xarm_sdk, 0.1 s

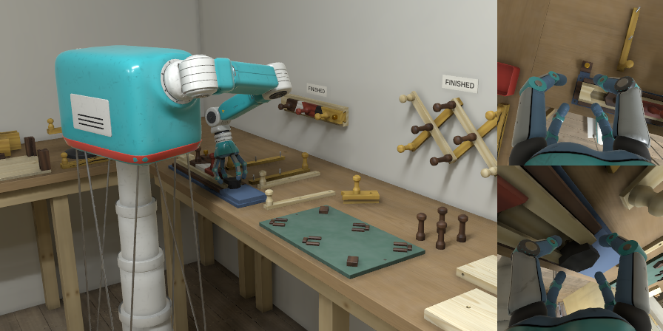R 333 -92 894, -9 -34 -94, -25 -90 35, 73, tips 0 -43 123, 44 0 123, 0 43 123, -43 0 123. L 450 275 1064, 49 0 -87, 59 -74 33, 55, tips 0 35 124, 35 0 123, 0 -34 123, -34 0 123. Base. Camera -1044 -1477 1519, 70 66 -29, 68 -73 -3
right.set_servo_cartesian([332.9, -92.4, 894.4, 159.4, -0.1, -15.6])
right.set_gripper_position(494)
right.move_thumb(0.0, -43.3, 122.8)
right.move_index(43.8, 0.0, 123.0)
right.move_middle(0.0, 43.5, 122.7)
right.move_ring(-42.8, 0.0, 123.3)
left.set_servo_cartesian([450.5, 275.5, 1064.2, 159.1, -21.2, 46.5])
left.set_gripper_position(372)
left.move_thumb(0.0, 34.6, 123.5)
left.move_index(34.5, 0.0, 122.7)
left.move_middle(0.0, -33.9, 122.8)
left.move_ring(-34.5, 0.0, 123.2)
base.move(0.0, 0.0, 0.0)

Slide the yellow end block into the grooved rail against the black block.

right.set_servo_cartesian([334.4, -95.1, 919.1, 159.4, -0.1, -15.7])
right.set_gripper_position(491)
right.move_thumb(0.0, -43.4, 122.8)
right.move_index(43.8, 0.0, 122.7)
right.move_middle(0.0, 43.1, 122.7)
right.move_ring(-43.4, 0.0, 123.3)
left.set_servo_cartesian([450.4, 275.4, 1064.2, 159.1, -21.2, 46.5])
left.set_gripper_position(374)
left.move_index(34.9, 0.0, 122.3)
left.move_middle(0.0, -34.2, 122.9)
left.move_ring(-34.2, 0.0, 123.2)
base.move(-0.2, 0.0, 0.0)
